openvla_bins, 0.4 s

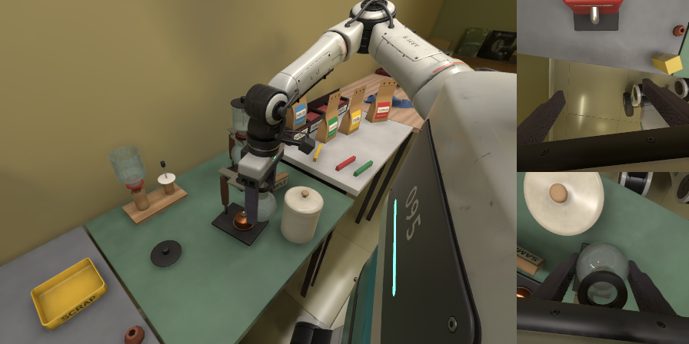R 5 85 580, -3 79 61, -44 54 -72, 78. L -257 268 91, -4 79 61, 43 -54 73, 128. Base. Camera 523, 4 -79 -61

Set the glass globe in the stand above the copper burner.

105 120 139 128 127 129 135 128 128 128 128 128 128 255 128 128 128
